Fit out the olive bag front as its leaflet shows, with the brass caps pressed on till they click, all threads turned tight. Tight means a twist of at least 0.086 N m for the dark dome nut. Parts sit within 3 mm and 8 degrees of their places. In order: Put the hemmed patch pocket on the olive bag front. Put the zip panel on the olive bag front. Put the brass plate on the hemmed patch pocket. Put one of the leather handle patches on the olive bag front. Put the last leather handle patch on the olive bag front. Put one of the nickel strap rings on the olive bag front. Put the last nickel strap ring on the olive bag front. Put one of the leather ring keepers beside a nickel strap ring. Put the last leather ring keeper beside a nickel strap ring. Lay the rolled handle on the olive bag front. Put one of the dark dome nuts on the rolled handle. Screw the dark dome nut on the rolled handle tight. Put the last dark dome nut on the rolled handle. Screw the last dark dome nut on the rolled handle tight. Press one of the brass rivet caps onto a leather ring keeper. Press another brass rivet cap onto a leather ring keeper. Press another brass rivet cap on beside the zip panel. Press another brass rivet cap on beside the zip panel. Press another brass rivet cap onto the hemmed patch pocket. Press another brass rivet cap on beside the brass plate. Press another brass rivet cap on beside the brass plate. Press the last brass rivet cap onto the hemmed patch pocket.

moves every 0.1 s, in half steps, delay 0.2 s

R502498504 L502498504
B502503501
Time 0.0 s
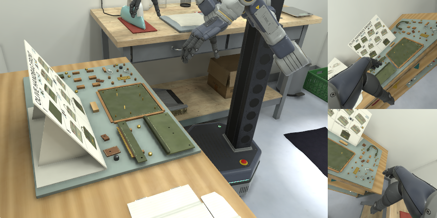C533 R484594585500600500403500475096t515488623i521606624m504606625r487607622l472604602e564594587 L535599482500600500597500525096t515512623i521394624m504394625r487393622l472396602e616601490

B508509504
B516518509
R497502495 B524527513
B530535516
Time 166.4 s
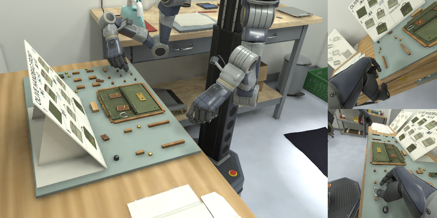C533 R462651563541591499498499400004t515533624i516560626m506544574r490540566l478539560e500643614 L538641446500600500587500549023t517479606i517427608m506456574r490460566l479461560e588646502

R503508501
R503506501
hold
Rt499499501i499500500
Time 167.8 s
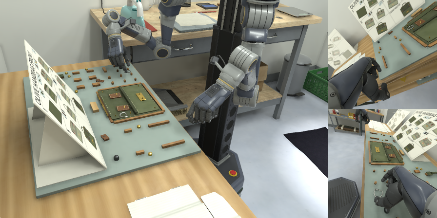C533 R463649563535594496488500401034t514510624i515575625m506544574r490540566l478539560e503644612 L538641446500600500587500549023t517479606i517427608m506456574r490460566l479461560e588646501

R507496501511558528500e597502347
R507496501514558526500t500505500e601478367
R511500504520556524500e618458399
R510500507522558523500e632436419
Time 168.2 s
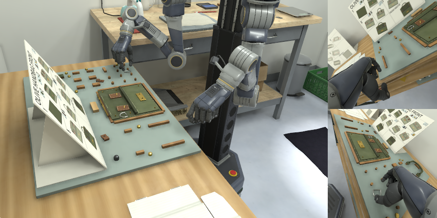C533 R463648563512599491449499414027t515517624i515575625m506544574r490540566l478539560e522647587 L538641446500600500587500549023t517479606i517427608m506456574r490460566l479461560e588646501

R507500506525556521500e635422444
R506500504528554518500e624414469
R503500503526552514500
R503500501526550512500
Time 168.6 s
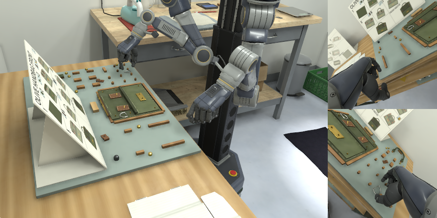C533 R464649565496600507417501444026t515518624i515575625m506544574r490540566l478539560e550634568 L538641446500600500587500549023t517479606i517427608m506456574r490460566l479461560e588646501

R499500498527548512500e546452494
R498498496528548509500e516476492
R498498496523542507500e494502492
R497498499518532505500e483514492
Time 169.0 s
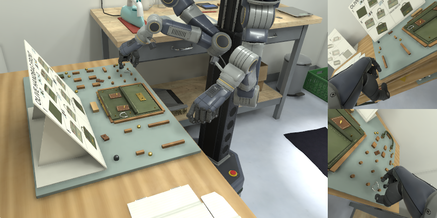C533 R465649566495596529402501479026t515518624i515575625m506544574r490540566l478539560e566619565 L538641446500600500587500549023t517479606i517427608m506456574r490460566l479461560e588646501

R498500501512518501500
R499500503504506500500
hold
R501500502500500500500
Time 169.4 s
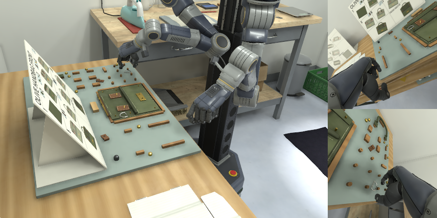C533 R464648565500592540400500500026t515518624i515575625m506544574r490540566l478539560e564620562 L538641446500600500587500549023t517479606i517427608m506456574r490460566l479461560e588646501

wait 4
R499500503
hold
hold
hold
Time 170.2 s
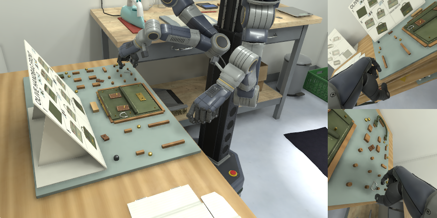C533 R464648565500591540400500500026t515518624i515575625m506544574r490540566l478539560e564620562 L538641446500600500587500549023t517479606i517427608m506456574r490460566l479461560e588646501

R498508501500502500500
R497516499500504500500
R497520497500504500500
R497522499
R500518500500502500500
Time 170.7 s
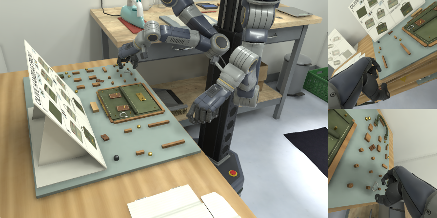C533 R464650565501591541400500502026t515518624i515575625m506544574r490540566l478539560e563620562 L538641446500600500587500549023t517479606i517427608m506456574r490460566l479461560e588646501

R501512502
hold
hold
Rt501505500i501495500m500500499r500500499l501500499
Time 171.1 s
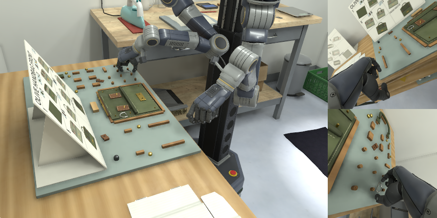C533 R464654564501591541400500503026t515518624i515575625m506544574r490540566l478539560e563621563 L538641446500600500587500549023t517479606i517427608m506456574r490460566l479461560e588646501

Rt501510499i501490499m500500497r500500497l501500497
Rt501515498i501486498
R501504502t502516497i502483497m500500497r500500497
Rt502514497i502485497m500500497r500500497l501500498
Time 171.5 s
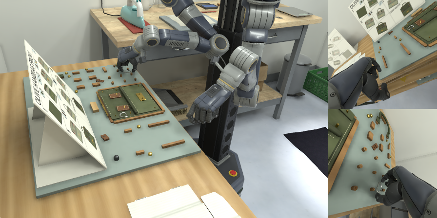C533 R463654564501591541400500503023t515521624i515573625m506543573r490540565l479539559e563621563 L538641446500600500587500549023t517479606i517427608m506456574r490460566l479461560e588646501

Rt501508498i501490498m500500497l501500498
Rt501508498i501491497m500500497r500500497l500500498
Rt501509498i501490497m500500497r500500497l500500498
Ri502489497m500500497l500500498
Rm500500497r500501497l500501498
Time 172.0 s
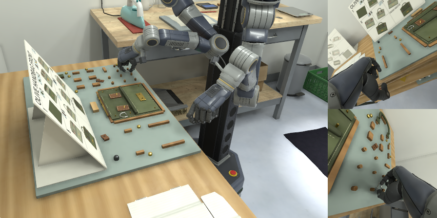C533 R463654564501591541400500503006t515532623i516563624m506543568r490540560l479539555e563621563 L538641446500600500587500549023t517479606i517427608m506456574r490460566l479461560e588646501

R496504502t502509497m500500497l500501498
R490504498m500501498
R481504491
R474504488t502511497m500501499r499501499l500501499
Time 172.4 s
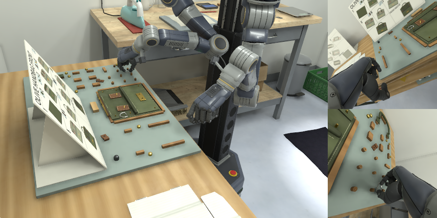C533 R463654564501591541400500503006t515531623i516562624m506543565r491541557l479540552e563621562 L538641446500600500587500549023t517479606i517427608m506456574r490460566l479461560e588646501

R474504488
R474504488
R473504488r500502499
R473504488
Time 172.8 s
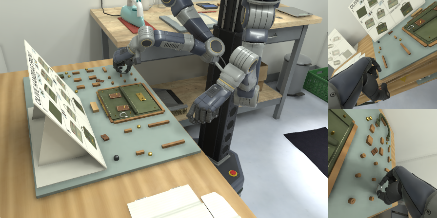C533 R458654561501591541400500503008t513530623i516560624m506545563r490542556l478541551e558623558 L538641446500600500587500549023t517479606i517427608m506456574r490460566l479461560e588646501

R473504488
R473504488
R472504493
R473504499
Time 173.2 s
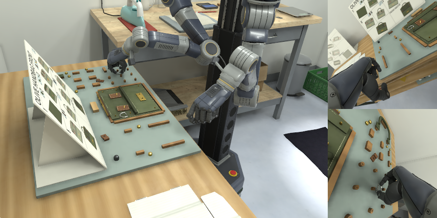C533 R452654559502591541400500503008t513529623i516559624m506545563r490543556l478541551e552624553 L538641446500600500587500549023t517479606i517427608m506456574r490460566l479461560e588646501

R478504506
R484504508
hold
hold
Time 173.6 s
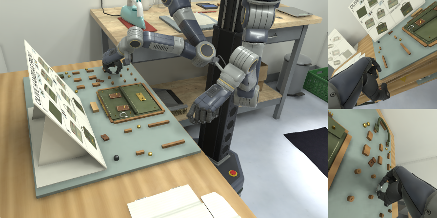C533 R447654558501591541400500503008t513529623i517559624m506545563r490543556l478541551e547625550 L538641446500600500587500549023t517479606i517427608m506456574r490460566l479461560e588646501

hold
R499500503
hold
hold
hold
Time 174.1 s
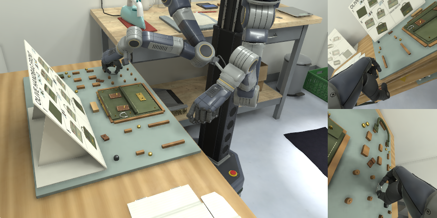C533 R446654558501591541400500503007t514530623i517560624m506545563r490543556l478541551e546625550 L538641446500600500587500549023t517479606i517427608m506456574r490460566l479461560e588646501

R501500502
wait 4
Rt502510497i500494497m500500501r500500501
Rt502503499i500501499m500499505r500498504l500500503
Rt501495501i499509501m500499510r500498507l501498507
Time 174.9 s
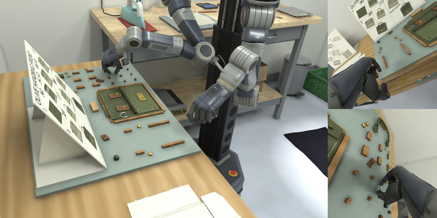C533 R446654558501591541400500503007t514530623i517560624m506545563r490543556l478541551e546625550 L538641446500600500587500549023t517479606i517427608m506456574r490460566l479461560e588646501

Rt501491501i499511502m500500507r500498508
Rt501489501i499511502m500500503l500499503
Rt501491501i499505501m500500502r500499503l500500502
Rt500497500m500500502r500500502l500500502
